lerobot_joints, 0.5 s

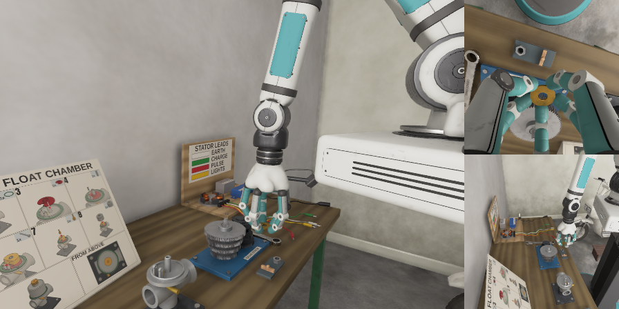R joints -27 26 143 0 11 -44, 333 143 122, 1 0 -100, 31 95 0, 28, tips 0 -21 146, 21 -7 146, 14 19 147, -13 18 146, -20 -6 146. Torso joints 855. Base. Camera -99 594 400, 77 -61 -18, -62 -79 4
{"j1.pos": -27.5, "j2.pos": 25.9, "j3.pos": 142.9, "j4.pos": -0.1, "j5.pos": 10.9, "j6.pos": -44.2, "grip.pos": 18, "thumb_x.pos": 0.0, "thumb_y.pos": -21.1, "thumb_z.pos": 145.8, "index_x.pos": 21.5, "index_y.pos": -7.1, "index_z.pos": 146.1, "middle_x.pos": 13.6, "middle_y.pos": 18.8, "middle_z.pos": 146.7, "ring_x.pos": -13.2, "ring_y.pos": 17.7, "ring_z.pos": 145.8, "little_x.pos": -19.8, "little_y.pos": -6.4, "little_z.pos": 145.8, "t1.pos": 855.4, "forward.pos": 0.0, "left.pos": 0.0, "turn_left.pos": 0.0}

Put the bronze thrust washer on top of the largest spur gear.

{"j1.pos": -27.4, "j2.pos": 29.1, "j3.pos": 128.7, "j4.pos": 0.0, "j5.pos": 22.1, "j6.pos": -44.4, "grip.pos": 8, "thumb_x.pos": 0.0, "thumb_y.pos": -15.9, "thumb_z.pos": 143.9, "index_x.pos": 14.5, "index_y.pos": -4.8, "index_z.pos": 143.1, "middle_x.pos": 8.2, "middle_y.pos": 11.8, "middle_z.pos": 143.5, "ring_x.pos": -9.3, "ring_y.pos": 12.5, "ring_z.pos": 142.7, "little_x.pos": -12.7, "little_y.pos": -4.5, "little_z.pos": 142.8, "t1.pos": 855.4, "forward.pos": -0.1, "left.pos": 0.0, "turn_left.pos": 0.0}
